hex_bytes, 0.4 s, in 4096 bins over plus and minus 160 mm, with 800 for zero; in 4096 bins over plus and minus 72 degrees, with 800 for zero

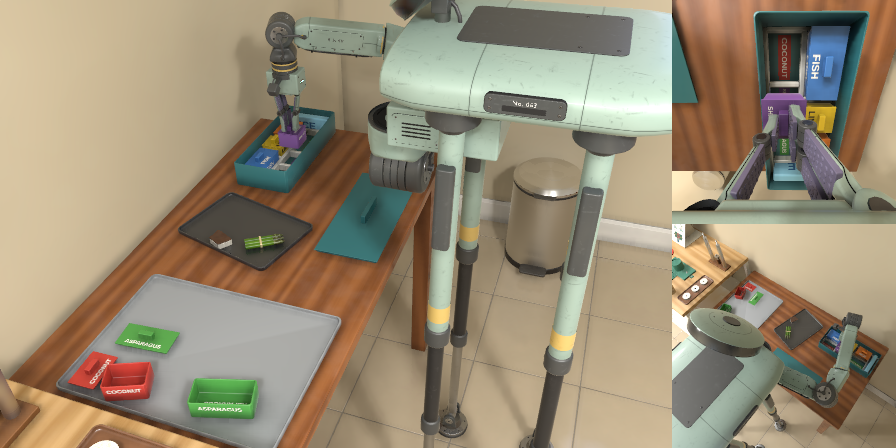R -157 832 1562, 1 100 0, -93 1 37, 11. Base. Camera 961, -3 60 80, 100 5 0

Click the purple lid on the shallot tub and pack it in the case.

807809A6F7F980A7F9FFF800800800
